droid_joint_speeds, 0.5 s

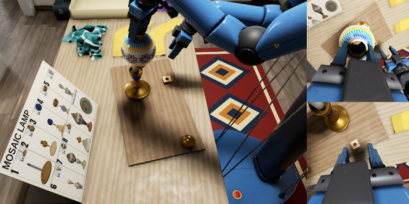R joints 7 -15 112 0 -71 0, 435 -260 174, 43 -6 -90, -13 -99 0, 50. L joints -35 35 84 0 -102 0, 573 -127 370, 24 -16 -96, -57 -82 0, 50. Torso joints 827. Base. Camera 545 563 848, -2 -63 -78, -100 4 0

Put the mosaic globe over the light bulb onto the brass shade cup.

[-0.01, 0.00, 0.00, -0.01, 0.00, 0.01, 0.47, -0.11, 0.28, -0.53, 0.02, 0.26, -0.02, 0.57, 0.000, 0.000, 0.000, 0.000]
